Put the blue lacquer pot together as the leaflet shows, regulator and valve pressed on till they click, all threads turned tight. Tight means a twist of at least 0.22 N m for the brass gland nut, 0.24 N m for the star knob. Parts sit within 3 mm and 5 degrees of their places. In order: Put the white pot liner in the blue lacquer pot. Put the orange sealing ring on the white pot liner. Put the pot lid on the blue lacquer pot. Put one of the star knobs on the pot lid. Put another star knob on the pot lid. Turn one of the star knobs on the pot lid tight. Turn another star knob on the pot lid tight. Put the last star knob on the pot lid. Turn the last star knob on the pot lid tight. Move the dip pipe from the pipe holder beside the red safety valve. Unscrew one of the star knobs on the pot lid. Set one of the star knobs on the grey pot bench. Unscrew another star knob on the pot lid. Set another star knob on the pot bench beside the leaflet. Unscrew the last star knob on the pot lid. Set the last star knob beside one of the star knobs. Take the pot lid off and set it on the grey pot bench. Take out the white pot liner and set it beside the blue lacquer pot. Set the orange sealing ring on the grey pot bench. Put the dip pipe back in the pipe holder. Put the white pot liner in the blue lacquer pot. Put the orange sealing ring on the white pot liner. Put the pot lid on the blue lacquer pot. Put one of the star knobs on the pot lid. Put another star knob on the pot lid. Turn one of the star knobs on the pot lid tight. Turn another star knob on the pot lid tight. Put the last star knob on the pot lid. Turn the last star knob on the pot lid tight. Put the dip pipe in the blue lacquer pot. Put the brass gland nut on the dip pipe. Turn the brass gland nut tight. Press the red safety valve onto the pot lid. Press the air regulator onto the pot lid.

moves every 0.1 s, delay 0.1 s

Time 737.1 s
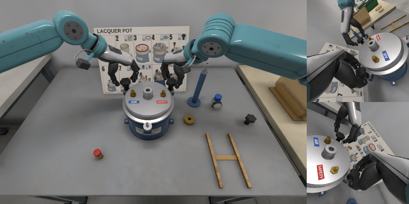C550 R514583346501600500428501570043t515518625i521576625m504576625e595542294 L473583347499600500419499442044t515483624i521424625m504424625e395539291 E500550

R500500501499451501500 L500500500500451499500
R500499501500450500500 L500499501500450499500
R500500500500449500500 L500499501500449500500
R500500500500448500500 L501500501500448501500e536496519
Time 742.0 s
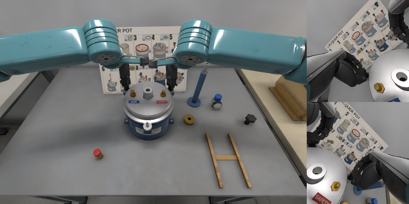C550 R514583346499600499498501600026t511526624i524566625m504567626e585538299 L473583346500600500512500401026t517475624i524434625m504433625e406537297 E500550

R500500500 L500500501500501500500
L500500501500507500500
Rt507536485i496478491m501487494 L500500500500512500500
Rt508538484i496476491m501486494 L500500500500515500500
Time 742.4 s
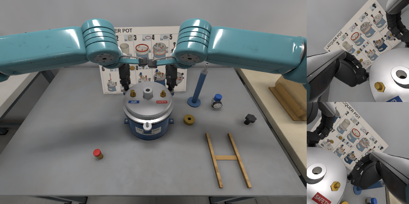C550 R514583346499600499499501600026t511525624i523566625m504567625e585538299 L473583346500600500501500400026t518475624i524434625m504433625e404537296 E500550

Rt508540483i497475490m501485494 L500500501500516500500
L500500501500516500500
Rm500485494 L500500501500515500500
Rt508536485i496477491m500486495 L500500500500515500500
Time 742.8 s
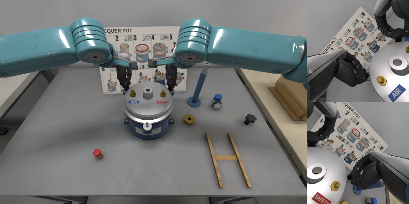C550 R514583346499600499499501600026t512526624i525566625m505567625e585538299 L473583346500600500481500402026t518475624i524434625m504434625e400538294 E500550

Rt507529490i495482494m500489496 L500500500500515500500
Ri496483494 L500500500500516499500
Rt507533488i497480493m500488496 L500500500500516499500
Rt508536485i498476491m500486495 L500500500500515500500e492498495
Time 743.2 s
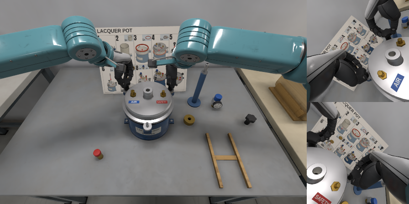C550 R514583346499600499498501600027t511525624i523567626m504567626e585538299 L473583346500600500458500409026t520475624i523434625m504434625e397539292 E500550

Rt509540482i497474489m501485494 L500500500500515500500
Rt509540483 L500500500500516500500
L500500500500515500500
L500500500500511500500t496462483
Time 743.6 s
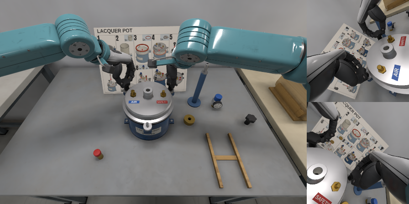C550 R513583346499600499498501600027t510525624i518567625m504567625e585538299 L472583346500600500441500420026t522475624i523434625m504435625e395538290 E500550

L500500500500507500500
L500500500500506500500
L500500500500506500500
L500500500500506500500t494462483
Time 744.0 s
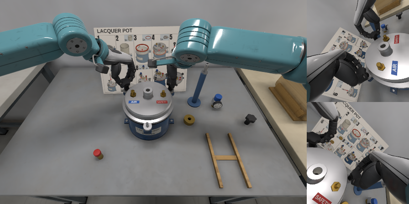C550 R513583346499600499498501600027t510525624i518567625m504567625e585538299 L472583346500600500435500424026t522475624i523433625m504435625e395539290 E500550

L500500500500506500500
L500500500500506500500
L500500500500506500500t493462483
L500500500500506500500
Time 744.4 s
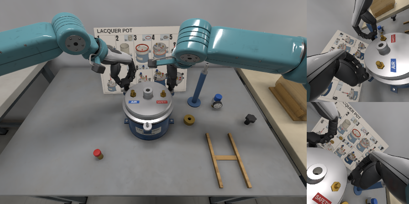C550 R513583346499600499498501600027t510525624i518567625m504567625e585538299 L472583346500600500430500429026t522475624i523433625m504435625e394539290 E500550

L500500500500506500500
L500500500500506500500t492462483
L500500500500506500500
L500500500500506500500
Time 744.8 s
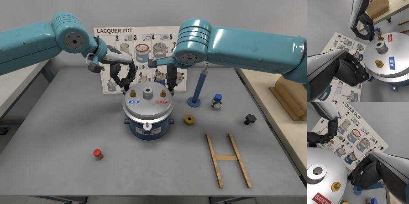C550 R513583346499600499498501600027t510525624i518567625m504567625e585538299 L472583346500600500425500434026t522475624i523433625m504435625e394540290 E500550

Rt509540483 L500500500500507500500t491462483
L500500500500507500500
L500500500500506500500
L500500500500506500500t490462483
